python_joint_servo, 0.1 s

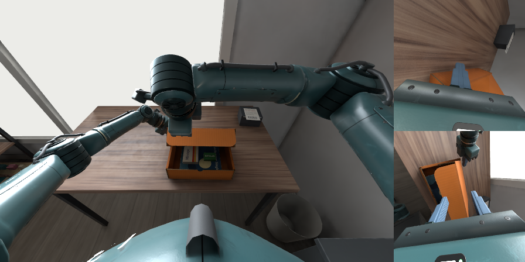R joints 97 8 -83 110 64 -101 6, 432 45 291, 58 1 -82, 82 1 58, 55. L joints 64 24 -70 48 107 -53 12, 645 100 61, 25 -67 -70, 1 -72 70, 0. Torso joints 313. Base. Camera 113 2 548, 74 2 -67, 3 -100 0
right.servo_j([1.693, 0.139, -1.440, 1.912, 1.122, -1.768, 0.109])
right.gripper.move(0.055)
left.servo_j([1.110, 0.410, -1.226, 0.841, 1.876, -0.926, 0.205])
left.gripper.move(0.000)
torso.move(0.313)
base.move(0.000, 0.000, 0.000)

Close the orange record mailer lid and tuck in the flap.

right.servo_j([1.685, 0.143, -1.448, 1.900, 1.110, -1.753, 0.097])
left.servo_j([1.109, 0.414, -1.227, 0.849, 1.874, -0.924, 0.209])
